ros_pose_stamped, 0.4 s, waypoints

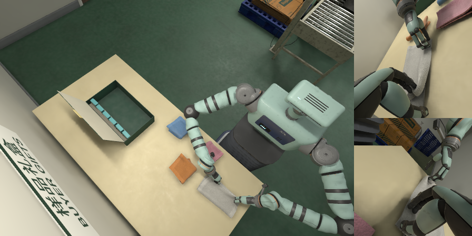R 430 -49 18, 0 0 -100, -1 100 0, 25, tips 13 21 104, 18 58 105, 3 59 105. L 419 140 37, 0 0 -100, -71 71 0, 40, tips 13 -13 104, 18 -66 105, 3 -65 105. Base. Camera 766 -162 1257, -34 -23 -91, -69 72 7
right_pose: {position: {x: 0.4301, y: -0.0493, z: 0.0181}, orientation: {x: 0.004, y: -1.000, z: -0.002, w: 0.002}}
right_gripper: {position: 0.0251}
right_thumb: {thumb_x: 0.0126, thumb_y: 0.0207, thumb_z: 0.1042}
right_index: {index_x: 0.0178, index_y: 0.0583, index_z: 0.1055}
right_middle: {middle_x: 0.0033, middle_y: 0.0586, middle_z: 0.1049}
left_pose: {position: {x: 0.4190, y: 0.1400, z: 0.0374}, orientation: {x: -0.382, y: 0.924, z: 0.000, w: 0.001}}
left_gripper: {position: 0.0400}
left_thumb: {thumb_x: 0.0129, thumb_y: -0.0131, thumb_z: 0.1044}
left_index: {index_x: 0.0175, index_y: -0.0661, index_z: 0.1050}
left_middle: {middle_x: 0.0031, middle_y: -0.0653, middle_z: 0.1047}
base: {forward: 0.0000, left: 0.0000, turn_left: 0.000}

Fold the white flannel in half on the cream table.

right_pose: {position: {x: 0.4303, y: -0.0496, z: 0.0155}, orientation: {x: 0.010, y: -1.000, z: 0.000, w: 0.002}}
right_gripper: {position: 0.0024}
right_thumb: {thumb_x: 0.0140, thumb_y: 0.0355, thumb_z: 0.1002}
right_index: {index_x: 0.0178, index_y: 0.0476, index_z: 0.1025}
right_middle: {middle_x: 0.0033, middle_y: 0.0533, middle_z: 0.1038}
left_pose: {position: {x: 0.4199, y: 0.1393, z: 0.0372}, orientation: {x: -0.379, y: 0.925, z: 0.000, w: 0.000}}
left_gripper: {position: 0.0395}
left_thumb: {thumb_x: 0.0129, thumb_y: -0.0133, thumb_z: 0.1044}
left_index: {index_x: 0.0168, index_y: -0.0655, index_z: 0.1054}
left_middle: {middle_x: 0.0034, middle_y: -0.0657, middle_z: 0.1048}
base: {forward: 0.0007, left: 0.0001, turn_left: 0.000}
